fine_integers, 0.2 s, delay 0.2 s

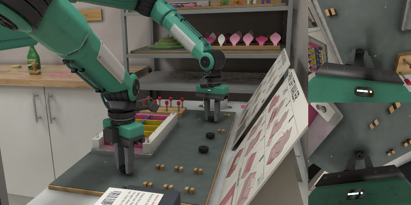R 469 -58 855, -1 0 -100, 87 -49 0, 26. L 621 407 854, 0 0 -100, -94 33 0, 26. Base. Camera 800 -799 1231, -31 92 -25, 95 31 -4
46889,-5817,85452,-27097,-15872,100,2588,62090,40748,85380,-18128,25655,2,2588,0,0,0

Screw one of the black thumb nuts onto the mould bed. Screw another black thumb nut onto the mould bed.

47218,-3872,91160,-26814,-16324,79,0,61133,40539,90971,-19629,24535,-6,0,3,15,0
